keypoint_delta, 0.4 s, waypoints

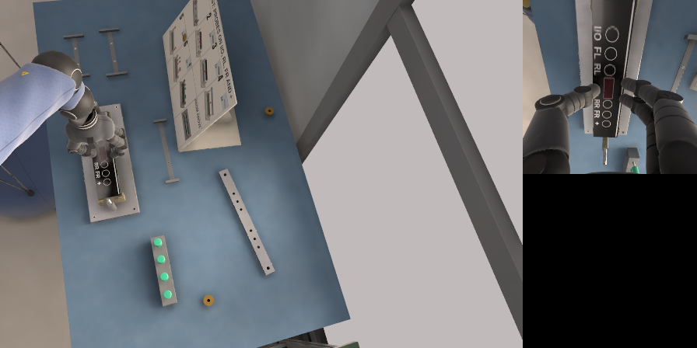R -268 1074 448, 1 100 0, 97 -1 26, 34, tips 0 -28 176, 15 28 178, -15 28 178. Base. Camera 2002, 15 93 35, 99 -16 0

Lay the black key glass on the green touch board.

R500510501515500503487500496t500510497i500492498m500492498 B500500500
